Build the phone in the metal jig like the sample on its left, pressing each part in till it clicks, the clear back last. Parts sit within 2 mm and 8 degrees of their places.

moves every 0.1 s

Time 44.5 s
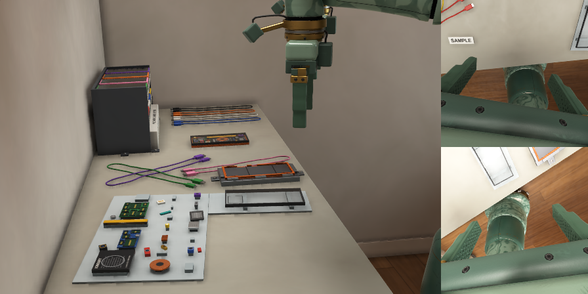C518 R546561555500600499524501597110e588471603 L529564476500600500524500597110e596511448

hold
Le498500495
Le494500487
Le493500484
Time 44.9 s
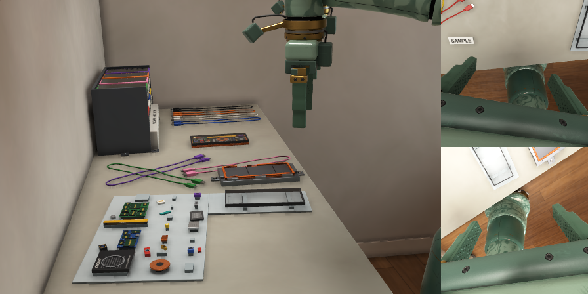C518 R546561555500600499524501597110e588471603 L529564476500600500524500597110e595511446

hold
hold
R501499500
hold
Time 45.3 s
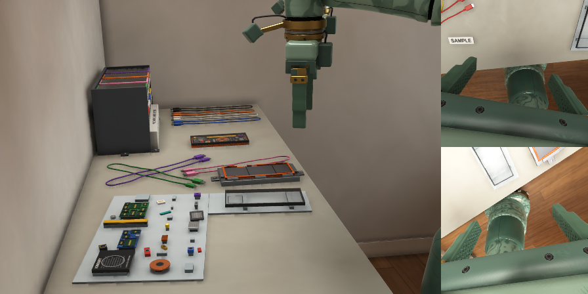C518 R546561555500600499524501597110e588471603 L529564476500600500524500597110e594511444

hold
hold
B501498494
B504493479
B506486462
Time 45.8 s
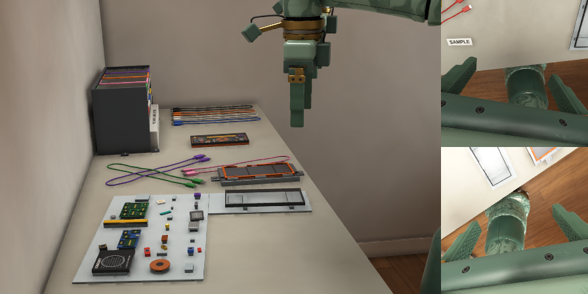C518 R547561558500600499526500596110e590471605 L528564480500600501526499596110e592511446

L500499503 B508481448
B510478440
B510477437
B509478440
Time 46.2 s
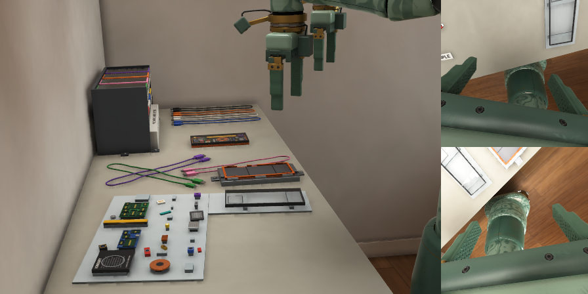C518 R558561582500600499543501590110e609471620 L525564508500600500543500591110e583511463

B508482449
B506487465
B503494483
B502497490
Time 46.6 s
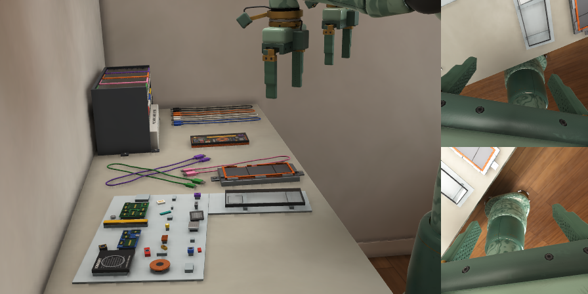C518 R568561596500600499553501585110e622471628 L527564527500600500553500585110e578511475

B506494480
B510489463
B514485448
B516482440
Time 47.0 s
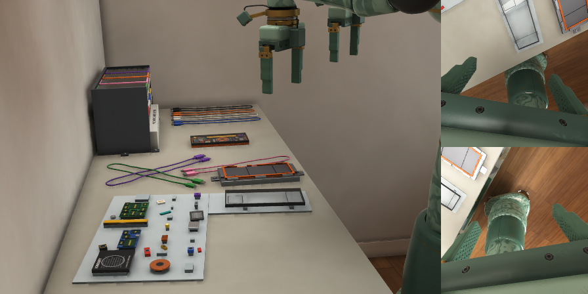C518 R573561603500600500559500581110e633471634 L527564537500600501559499581110e574511486

B517481437
B516482441
B513485450
B509490466
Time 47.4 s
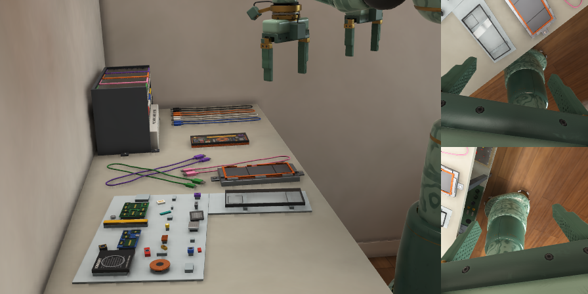C518 R591561626500600499574501567110e653471641 L533564570500600500574500567110e568511507

B505495483
hold
hold
hold
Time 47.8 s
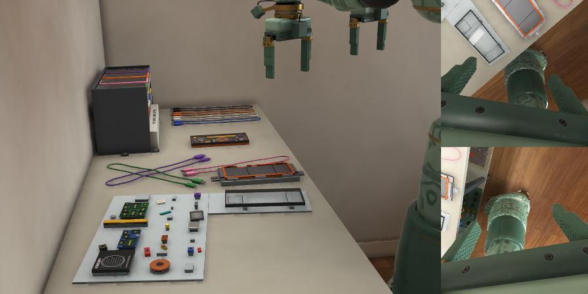C518 R594561628500600499576501565110e656471642 L534564575500600500576500565110e568511510

hold
hold
hold
R500503499e499501501 L500503499e500503500
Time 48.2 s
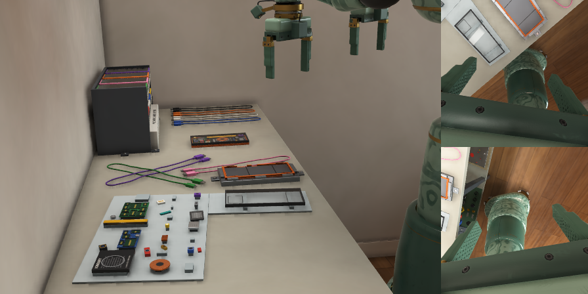C518 R594561628500600499576501565110e656471642 L534564575500600500576500565110e568511510

R500508499e497504502 L500508499e500509500
R500513499e497509502 L500514499e500514500
R500518500e497513502 L500518500e500518500
R501522500e496517501 L500522500e499520500
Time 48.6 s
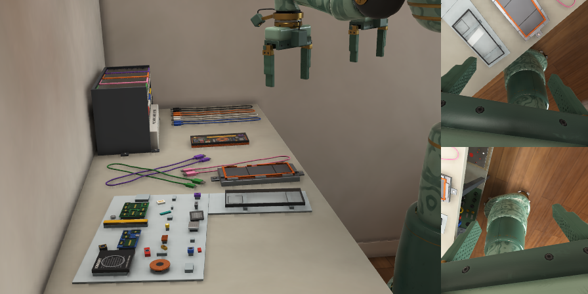C518 R594566628500600499576501565110e655475643 L534568574500600500576500565110e568517510

R500524500e496519501 L500524500e499521500
R500524499e497519501 L500523500e499521500
R500522500e497519501 L500522500e499521500
R500521500e498518501 L500521500e500521500
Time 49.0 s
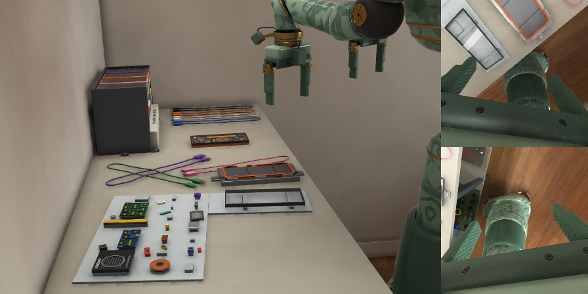C518 R594578628500600499576501565110e653483643 L534580574500600500576500565110e567526510

R501520500e498518501 L501520500e500521500
R501519500e499518502 L501519500e500521500
R501520500e499519502 L500520499e500521500
R500521500e498520501 L500521499e500521500
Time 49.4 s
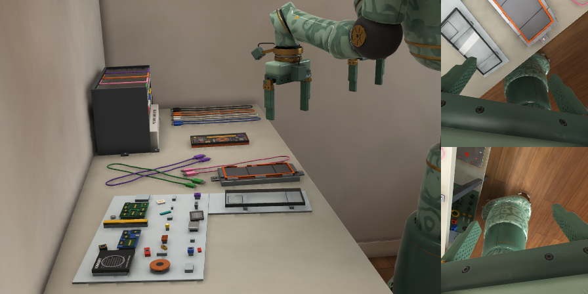C518 R595587628500600499576501565110e653491644 L534590574500600500576500565110e567535510

R500519500e498518502 L500519500e500520500
R500519500e498518502 L500520500e500520500
R500519500e499518502 L500519500e501520501
R500519499e498518502 L501519499e501520500
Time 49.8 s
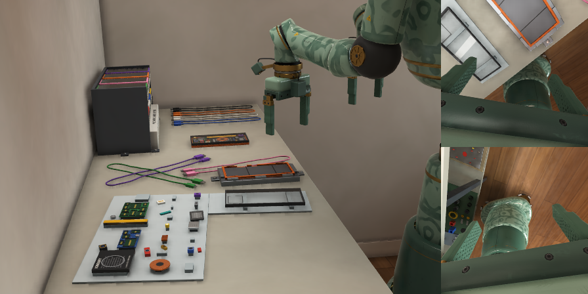C518 R594596628499600499576501565110e652500645 L534599574500600500576500565110e567544510

R501519499e498518502 L501519500e500520500
R501519499e498519502 L500519500e499521500
R500519500e498519502 L500519500e500521500
R500519501e498518502 L500520499e500521500
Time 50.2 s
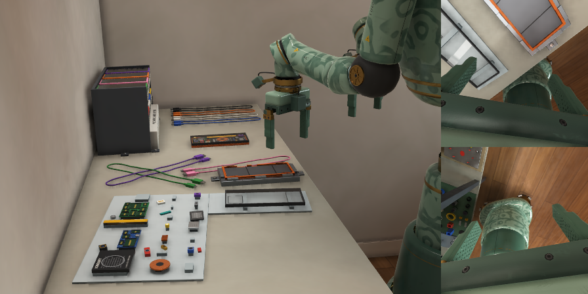C518 R594605628500600499576501565110e651508646 L534607574500600500576500565110e567554510

R500519500e498518503 L500519499e500521501
R500520500e497518503 L500519500e500521501
R501519500e497517503 L501519500e501521501
R500513500e498514505 L500514500e502520502
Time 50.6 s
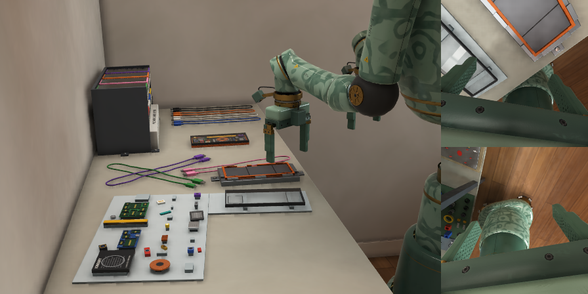C518 R594613628500600499576501565110e650515647 L534616574500600500576500565110e568563510

R500508500e499509504 L500508500e502515501
Re498503502
hold
hold
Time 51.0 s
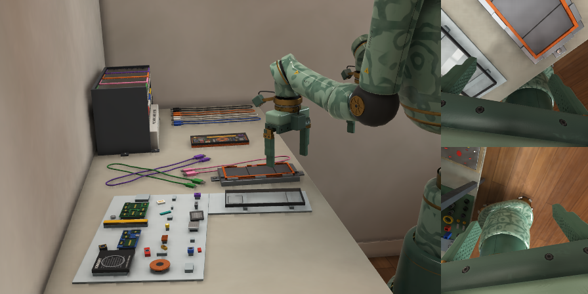C518 R594615628499600499576501565110e650517648 L534618574500600500576500565110e568567510

hold
hold
hold
R500499499 L500499500
Re501502503 Le503507502
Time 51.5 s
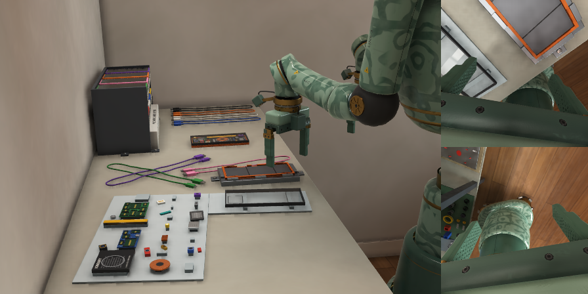C518 R594615628499600499576501565110e650517648 L534618575500600500576500565110e568567510

Re502505505 Le505513504
R501500501e503507507 Le506516505
Re502506506 Le507516506
R501500500e501506505 L500500499e507514506
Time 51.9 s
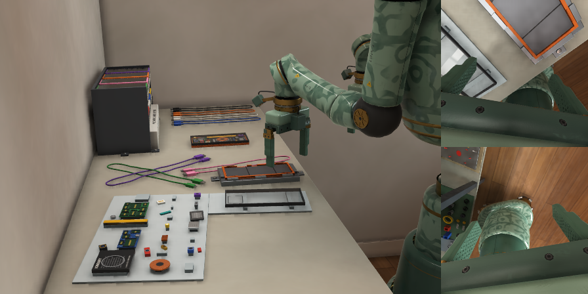C518 R594615628499600499576501565110e651520651 L534618574500600500576500565110e571573512

R500501499e501505504 L500501499e505510505
Re500503502 Le502506503
hold
hold
hold
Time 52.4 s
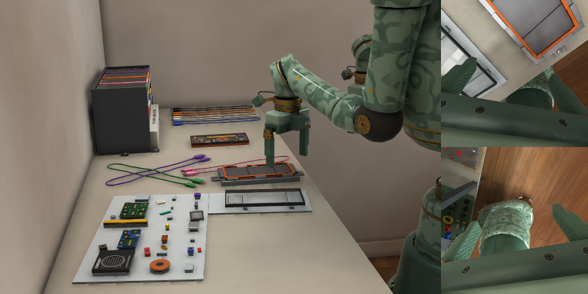C518 R594615628499600499576501565110e651521652 L534618574500600500576500565110e572576514

hold
R500502500
hold
hold
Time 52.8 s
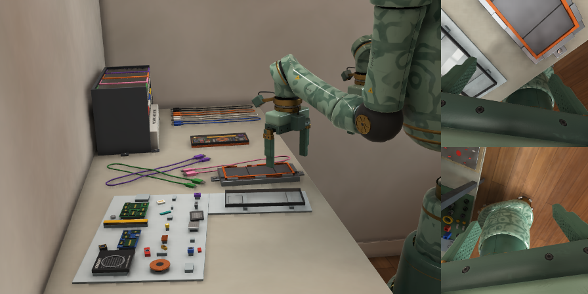C518 R594616628499600499576501565110e651521652 L534618574500600500576500565110e572576514

hold
R505494503 L492500496500501500500
R509487506 L482499492500503500500
R510485508 L472499488500506500500
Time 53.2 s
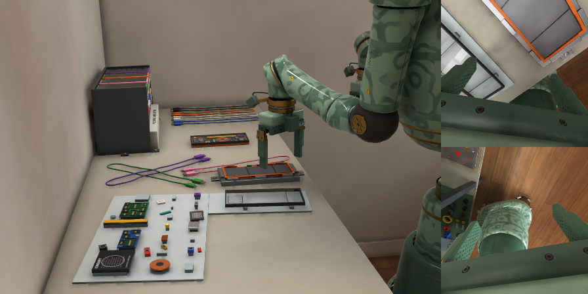C518 R597612630499600499576501565110e653519653 L529618572500600500578500562110e569576513

R509485508 L464500485500509500500
R510485508 L456500481500511500500
R510485508 L453499479500511500500
R510485507 L451499479500511500500
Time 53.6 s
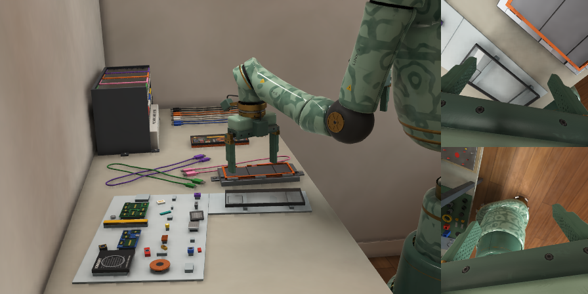C518 R601606634499600499576501565110e659514655 L509618564501600500587500549110e556575509

R510485507 L451499479500511500500
R510485508 L452499478500511501500
R510485508 L451499478501511501500
R510485508 L451499479501511500500
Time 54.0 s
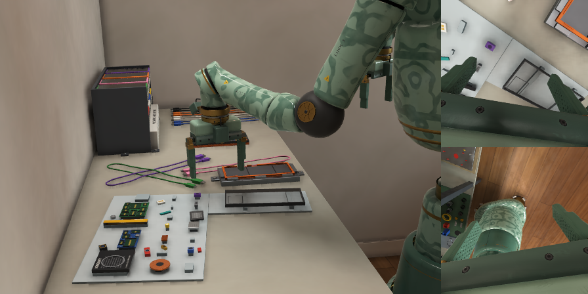C518 R605599637499600499576501565110e665509656 L488618554501600500594499533110e541570503

R510485508 L451499479500511500500
R509485508 L452499479500511501500
R509486507 L453499479500511501500
R510485508 L456499481500511501500
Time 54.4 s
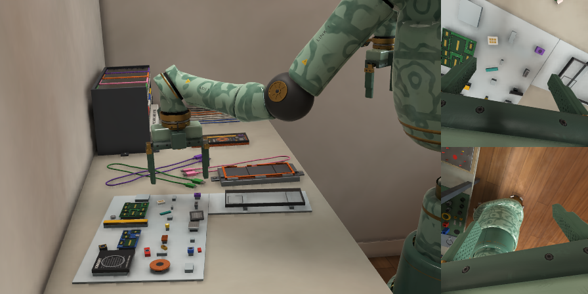C518 R609592641499600499576501565110e672505656 L466618545501600500599499517110e526561502

R510485508 L463499484500510501500
R510485507 L472499488500511501500
R509486507 L481499492500511501500
R506491504 L491500496
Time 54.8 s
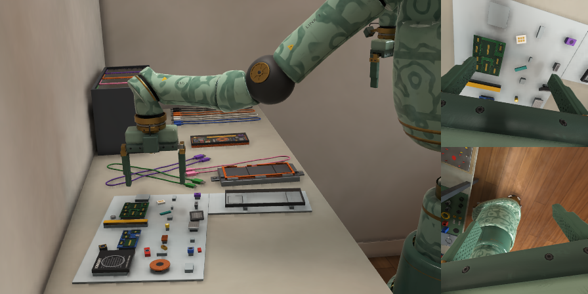C518 R613586644499600499576501565110e678501656 L455618540500600500600500502110e517553504

L498500499
hold
L501500500500500500500
R500501500
R500504500e500508501 L500504500e500507500
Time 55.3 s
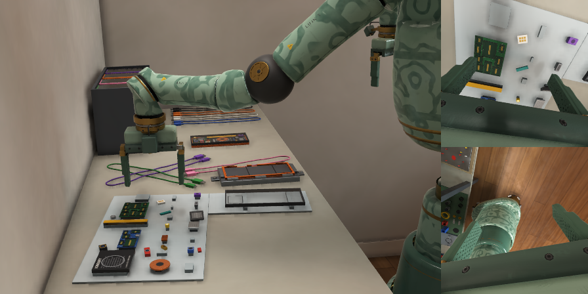C518 R613586644499600499576501565110e678500655 L455618540500600500600500501110e517552504

R500511500e501517501 L500511500e499515499
R501518500499500499500e501523502 L501519500e499521498
R500523500e500526502 L500524500e499522499
R500525500e500527503 L500525500e498522500
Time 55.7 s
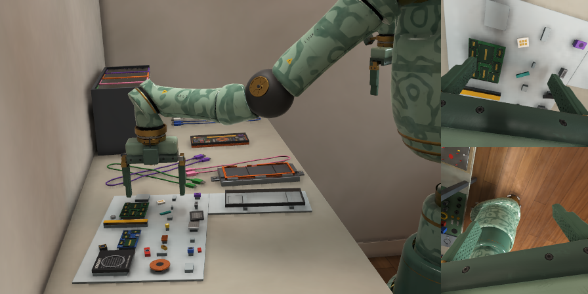C518 R613594644500600498576501565110e679510656 L455626540500600500600500501110e517560504

R500523500e500525503 L500523500e498522500
R500519500e501522503 L500518499e499522498
R500518499e501522503 L501518499e499522498
R499518499e501521503 L501525499499501498500e498520500
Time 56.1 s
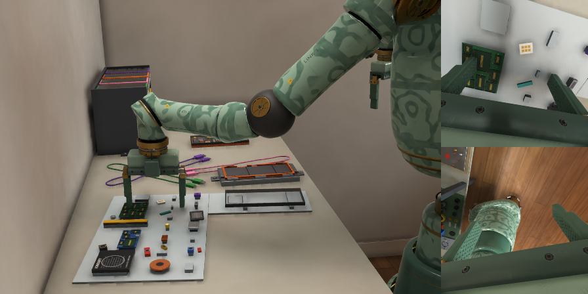C518 R614603644500600499576501565110e679520657 L455632540497600500600503502109e517570502

R497519500e501523503 L502533499e497521502
R495500500e501502500 L496504500500500499500e500503499
Re500492499 L496504500500500498500e500494503
L497504500
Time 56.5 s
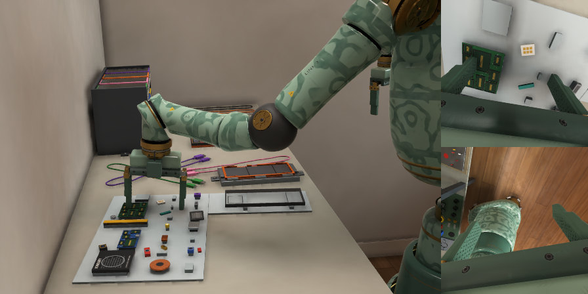C518 R614606644500600498576501565110e679524658 L454633540492600498600508502110e517575499

R499498500 L497504500501500497500
hold
hold
R499499499 L501504500
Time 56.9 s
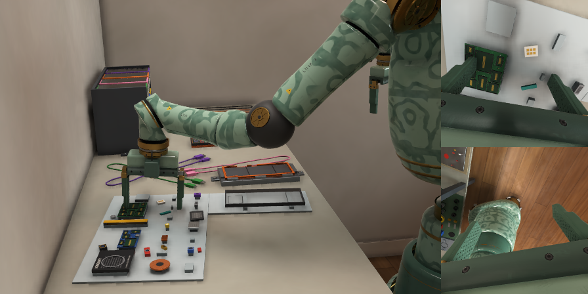C518 R613606644500600498576501565110e679523658 L453632540493600499600507502109e517573500

Re501502501 L502503500e499505500
R499499500e502505502 Le498511498
Re503508502 Le498515498
R500499500e503509502 Le497517499
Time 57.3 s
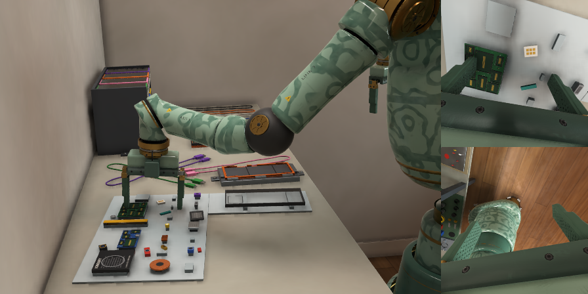C518 R613605644500600499576501565110e680525658 L453632541493600499600507502110e516578499

Re503510503 Le497518499
Re503511503 Le496517499
R499500500e502510502 L501504500e496515499
R500501500e502508502 Le497512500
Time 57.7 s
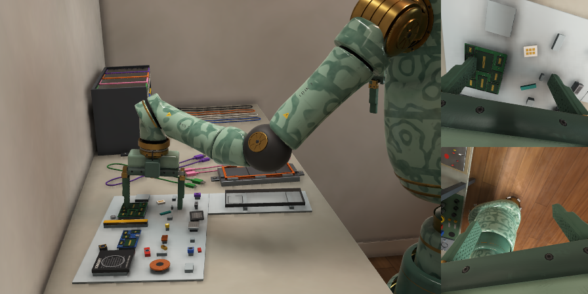C518 R613605644500600499576501565110e681530660 L453632540493600499600507502110e515585498

R500501500e501506501
hold
hold
hold
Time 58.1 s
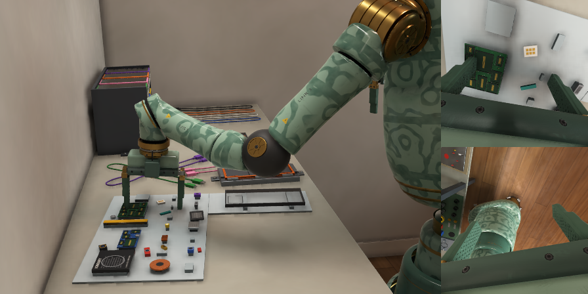C518 R613605644500600499576501565110e681531660 L453632540493600499600507502110e515587498

hold
L501504500500502498500
L501503500500505498480
L500501500500511498500
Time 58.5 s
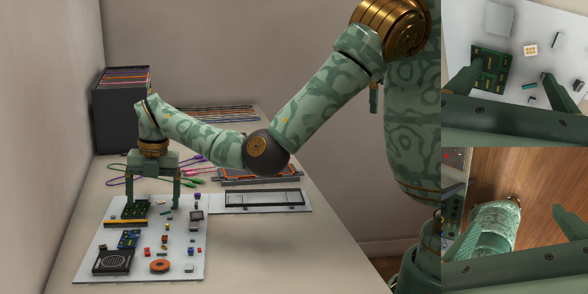C518 R613606644500600498576501565110e681531660 L453632541493600499600507497091e514587498

L500500499500516497500
L498498498500519498500
L497497498500519498500
L496495498500519499500
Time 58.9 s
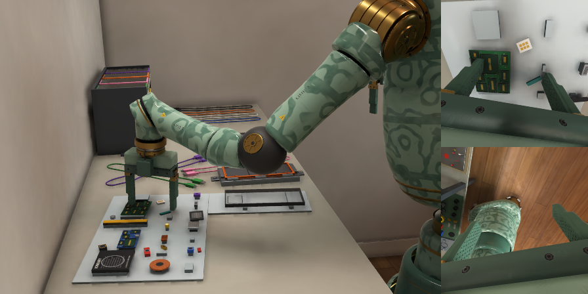C518 R613606644500600498576501565110e681531660 L453632540496600501596504474090e513585497

L496495499500519500500
L497496499499519499500
L496496498499519499500
L496496498500519499500
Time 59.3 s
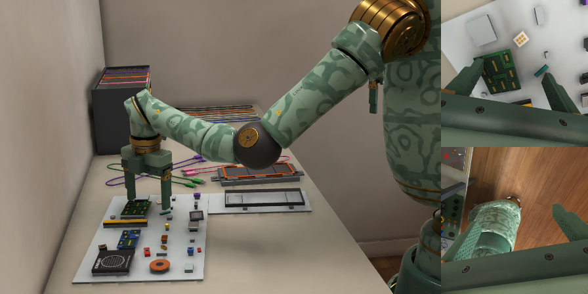C518 R613606644500600498576501565110e681531660 L451630539497600501583503444090e511582496

L496496498500519499500
L496496497500518500500
L496497498500518500500e497499502
L496498498499518499500
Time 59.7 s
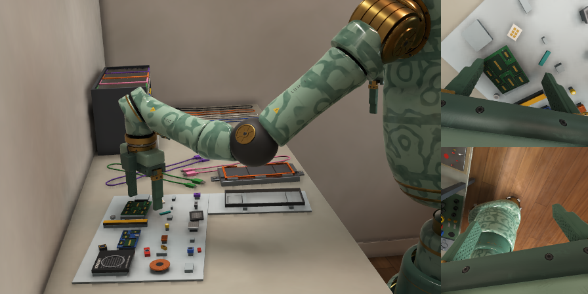C518 R613606644500600498576501565110e681531660 L449628539498600502566502425090e509581497

L496498498499518499500
L495497498500518500500
L496498497500518500500
L495499497499519500500
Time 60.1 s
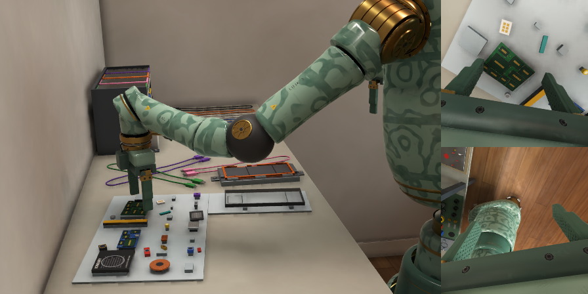C518 R613606644500600498576501565110e681531660 L447628538500600501540501408090e507579497

L495500498499519500500
L496501498499518500500
L497502498499518500500
L499502499499518500500
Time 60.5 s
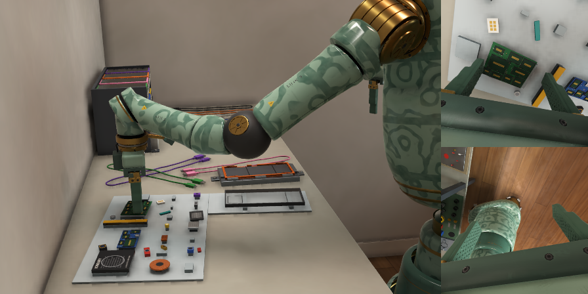C518 R613606644500600498576501565110e681532660 L445628537500600499516499401090e506577498

L500501499500517500500
L500500499500511500500
hold
hold
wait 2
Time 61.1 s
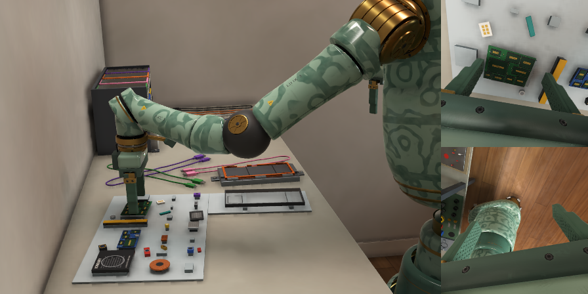C518 R613606644500600498576501565110e681532660 L445629537500600499499499400090e506577498

hold
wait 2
Le499497497
L501499500e494490490
Le491483486
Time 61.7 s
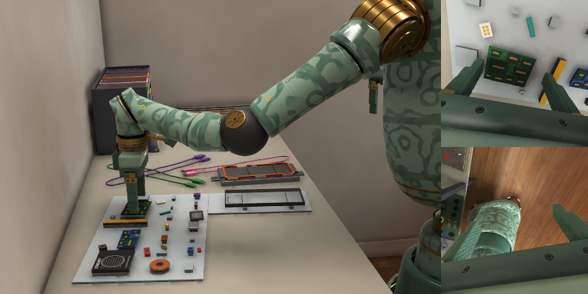C518 R613606644500600498576501565110e681532660 L445628537500600499499499400090e505575496

Le490481487
Le490480489
Le491480490
Le491480492
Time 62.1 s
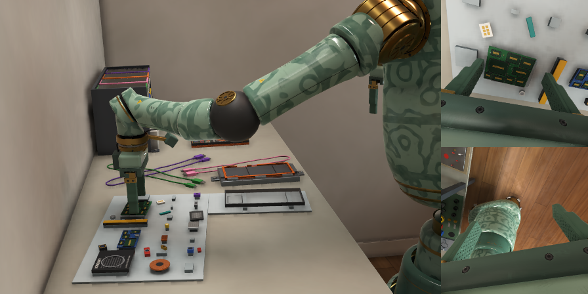C518 R613606644500600498576501565110e681531660 L445628537500600499499499400090e501566491

L501500500e492481494
Le493482496
Le493482498
Le493483499
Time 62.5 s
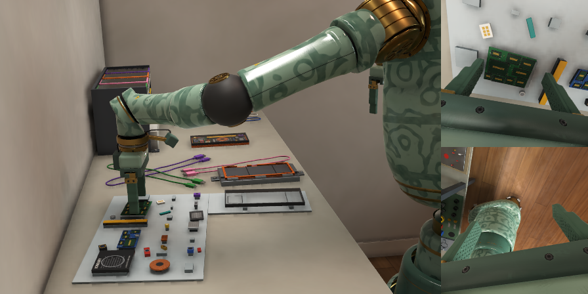C518 R613606644500600498576501565110e681531660 L445629537500600499499499400090e497558489

Le494484499
Le494485501
Le495485502
Le496486502
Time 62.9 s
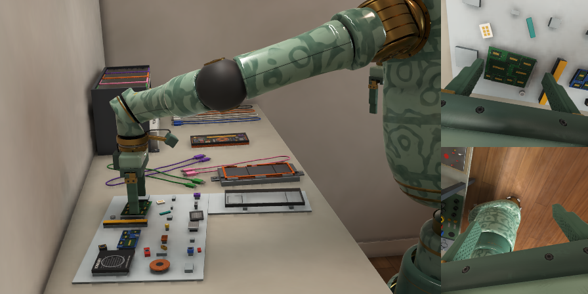C518 R613606644500600498576501565110e681531660 L445628537500600499499499400090e495552489

L501500499
hold
hold
L500499500500498500500
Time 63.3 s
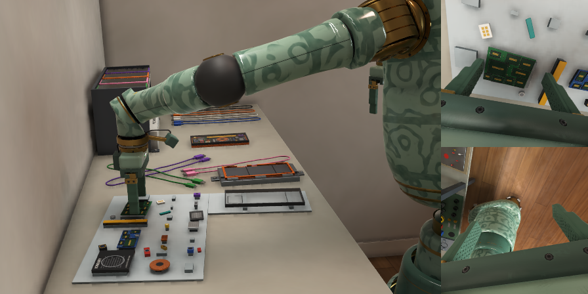C518 R613606644500600498576501565110e681531660 L445629537500600499500499400090e495550489

L500499500500496500484
L500499500500491500500
L500498499500485500500
L500498499500483500500
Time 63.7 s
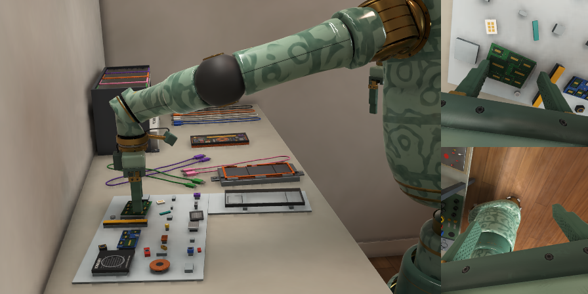C518 R613606644500600498576501565110e681531660 L445628537500600499513499401074e495550489

L500498499500483500500
L499499499500482500500
L499499499500482500500
L500499499501483500500
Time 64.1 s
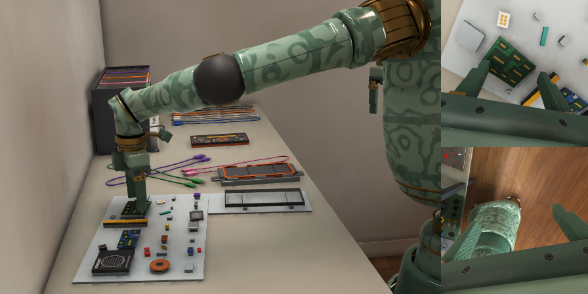C518 R613606644500600498576501565110e681531660 L445628536500600499542499409074e494549489

L500499499501483500500
L500499499500483500500
L499499499500482500500
L499499499500482500500e499496501
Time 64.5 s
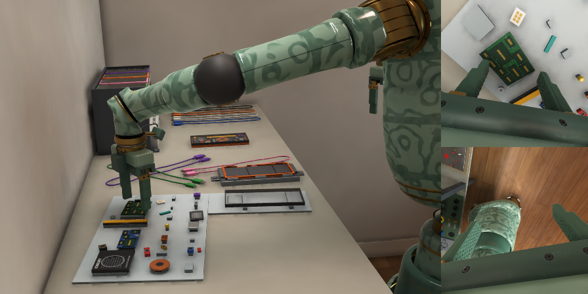C518 R613606644500600498576501565110e681531660 L444628536500600500565500424074e495549489

L499499499500483500500
L499499499500483500500
L500499499500483500500
L500499499500483500500
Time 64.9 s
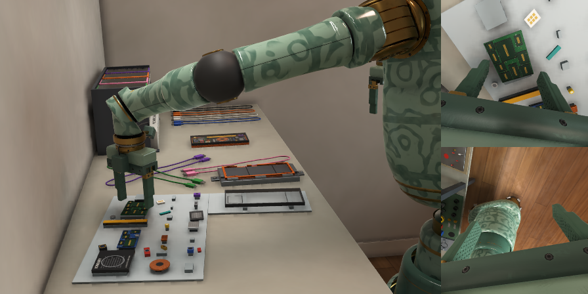C518 R613606644500600498576501565110e681531660 L444627535500600500583500444074e494548489

L500499498500483500500
L499500498500482500500
L499500499500483500500
L500500500500483500500
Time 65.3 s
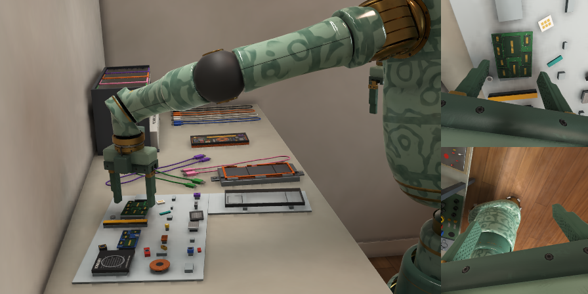C518 R613606644500600498576501565110e681531660 L443627535500600500595500468074e494548489

L500500500500483500500
L500500499500483500500
L500500499500484500500
L500500499500490500500
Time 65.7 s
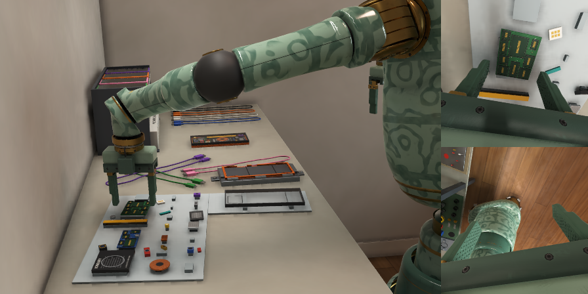C518 R613606644500600498576501565110e681531660 L443628535500600500600500492074e494548489

hold
L501499500
hold
L500500500500500501494
L501505500
